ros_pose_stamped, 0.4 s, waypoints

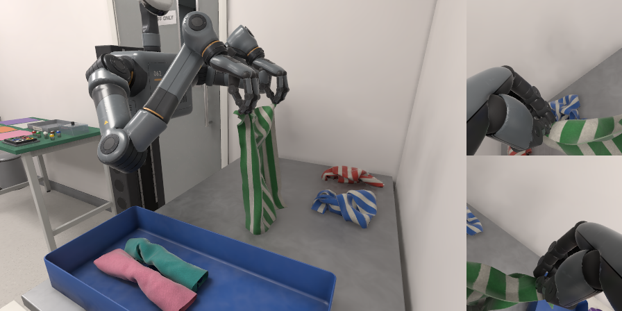R 519 -168 1163, 10 0 -99, 99 0 10, 0, tips 16 45 121, 24 57 124, 6 56 124, -13 52 121. L 521 37 1164, 10 0 -99, -99 0 -10, 0, tips 17 -50 119, 24 -56 124, 6 -58 125, -13 -52 121. Base. Camera 807 -756 1260, -45 83 -32, 88 48 0
right_pose: {position: {x: 0.5192, y: -0.1679, z: 1.1631}, orientation: {x: 0.706, y: 0.706, z: 0.036, w: 0.037}}
right_gripper: {position: 0.0000}
right_thumb: {thumb_x: 0.0164, thumb_y: 0.0450, thumb_z: 0.1207}
right_index: {index_x: 0.0244, index_y: 0.0573, index_z: 0.1242}
right_middle: {middle_x: 0.0056, middle_y: 0.0556, middle_z: 0.1239}
right_ring: {ring_x: -0.0130, ring_y: 0.0519, ring_z: 0.1210}
left_pose: {position: {x: 0.5205, y: 0.0372, z: 1.1638}, orientation: {x: -0.707, y: 0.706, z: -0.037, w: 0.034}}
left_gripper: {position: 0.0000}
left_thumb: {thumb_x: 0.0167, thumb_y: -0.0498, thumb_z: 0.1189}
left_index: {index_x: 0.0243, index_y: -0.0555, index_z: 0.1238}
left_middle: {middle_x: 0.0056, middle_y: -0.0583, middle_z: 0.1245}
left_ring: {ring_x: -0.0130, ring_y: -0.0524, ring_z: 0.1214}
base: {forward: 0.0000, left: 0.0000, turn_left: 0.000}

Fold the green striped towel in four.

right_pose: {position: {x: 0.5155, y: -0.1679, z: 1.1648}, orientation: {x: 0.706, y: 0.706, z: 0.037, w: 0.038}}
right_thumb: {thumb_x: 0.0196, thumb_y: 0.0622, thumb_z: 0.1127}
right_index: {index_x: 0.0235, index_y: 0.0441, index_z: 0.1190}
right_middle: {middle_x: 0.0056, middle_y: 0.0492, middle_z: 0.1209}
right_ring: {ring_x: -0.0131, ring_y: 0.0518, ring_z: 0.1210}
left_pose: {position: {x: 0.5169, y: 0.0373, z: 1.1655}, orientation: {x: -0.706, y: 0.706, z: -0.038, w: 0.035}}
left_thumb: {thumb_x: 0.0199, thumb_y: -0.0656, thumb_z: 0.1108}
left_index: {index_x: 0.0233, index_y: -0.0413, index_z: 0.1176}
left_middle: {middle_x: 0.0056, middle_y: -0.0483, middle_z: 0.1202}
left_ring: {ring_x: -0.0133, ring_y: -0.0532, ring_z: 0.1214}
base: {forward: -0.0722, left: 0.0000, turn_left: 0.002}
